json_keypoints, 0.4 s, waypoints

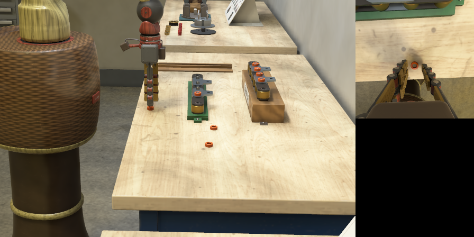R 390 -3 42, 1 0 -100, 21 -98 0, 35. Base. Camera 891 -1743 623, -22 92 -34, 97 23 1
{"arm": {"points": [389.1, -3.2, 162.2, 384.1, 23.7, 42.2, 395.4, -29.8, 42.2]}, "base": [0.0, 0.0, 0.000]}

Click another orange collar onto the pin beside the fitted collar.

{"arm": {"points": [387.6, -3.4, 144.0, 382.6, 23.5, 24.0, 393.9, -30.0, 24.0]}, "base": [0.1, 0.0, 0.000]}
